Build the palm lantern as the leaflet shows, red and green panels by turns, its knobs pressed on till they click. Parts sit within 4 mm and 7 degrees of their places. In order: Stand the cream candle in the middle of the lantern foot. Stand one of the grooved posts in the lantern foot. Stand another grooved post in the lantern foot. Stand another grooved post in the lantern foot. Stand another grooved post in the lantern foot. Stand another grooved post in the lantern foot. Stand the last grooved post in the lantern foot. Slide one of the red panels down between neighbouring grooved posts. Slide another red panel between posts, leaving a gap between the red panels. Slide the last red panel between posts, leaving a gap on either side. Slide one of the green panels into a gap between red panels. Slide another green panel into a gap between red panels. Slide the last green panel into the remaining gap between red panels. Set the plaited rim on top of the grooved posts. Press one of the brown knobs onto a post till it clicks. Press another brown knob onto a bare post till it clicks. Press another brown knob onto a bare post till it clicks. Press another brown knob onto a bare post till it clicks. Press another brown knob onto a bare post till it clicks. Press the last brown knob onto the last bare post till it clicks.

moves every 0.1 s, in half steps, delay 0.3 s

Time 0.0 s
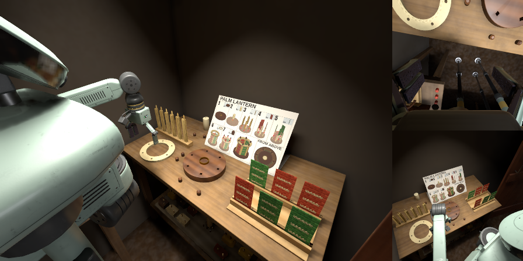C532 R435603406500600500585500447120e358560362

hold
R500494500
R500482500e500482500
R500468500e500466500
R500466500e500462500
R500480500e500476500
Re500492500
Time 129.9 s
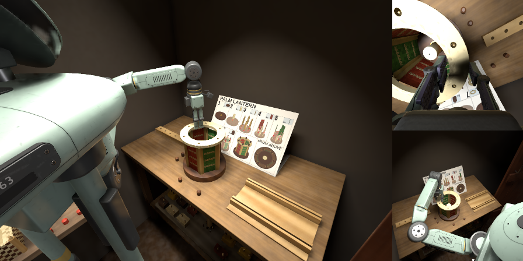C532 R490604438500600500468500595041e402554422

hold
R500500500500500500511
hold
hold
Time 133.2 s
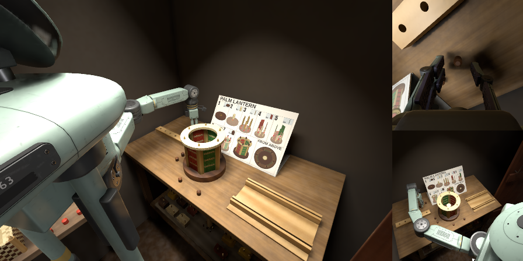C532 R483645492500600500477500597043e417582430

hold
hold
R500500498
hold
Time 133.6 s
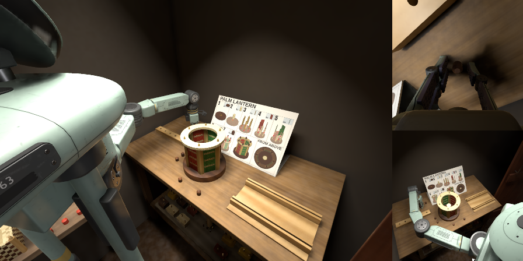C532 R483652492500600500477500597036e417585430

R500500500500500500464
hold
hold
hold
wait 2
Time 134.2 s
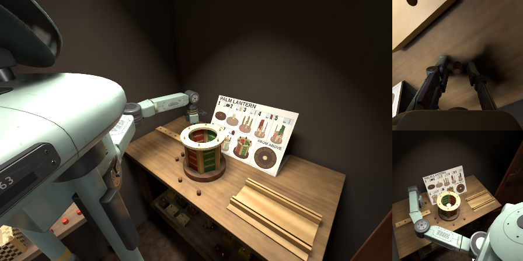C532 R483652492500600500477500597032e417585430

hold
hold
hold
hold
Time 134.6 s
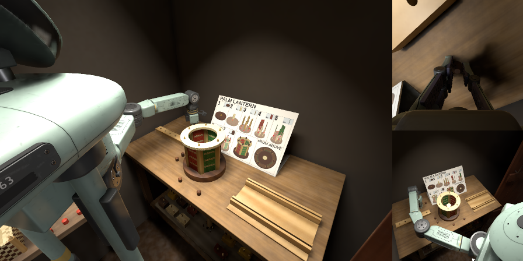C532 R483652492500600500477500597017e417585430

R502474492500502500500
R506446480500506500500
R513424460500510500500
R521420442500514500500
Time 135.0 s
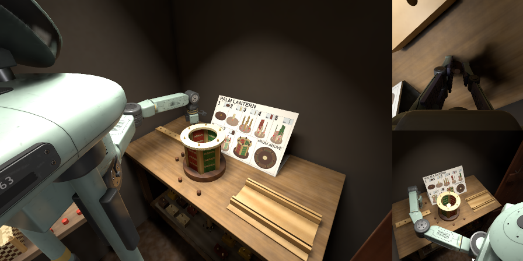C532 R483651492500600499477501597016e416584430

R525418432500516500500
R525422430498516500500
R525420428498518500500
R525422430498518500500
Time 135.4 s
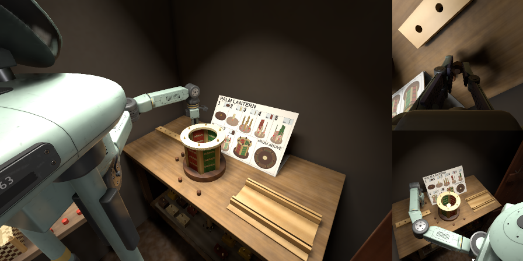C532 R486636482500600501485499599016e412575429

R525420428498518500500
R525420428498516500500
R527420428498516500500
R525422428498518502500
